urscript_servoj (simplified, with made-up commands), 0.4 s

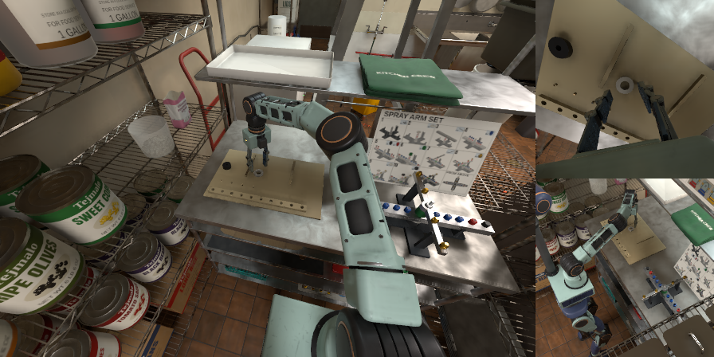R joints -8 72 57 55 -55 76 9, 593 343 67, -1 0 -100, 71 -71 -1, 58. Torso joints 423. Base. Camera -4 153 678, 65 16 -75, 24 -97 0
servoj([-0.1483, 1.2525, 0.9995, 0.9643, -0.9606, 1.3241, 0.1543])
rq_move(149)
set_torso([0.423])
set_base([0.000, 0.000, 0.0000])

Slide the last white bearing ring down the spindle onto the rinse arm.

servoj([-0.1513, 1.3005, 0.9850, 0.9664, -0.9881, 1.2783, 0.1621])
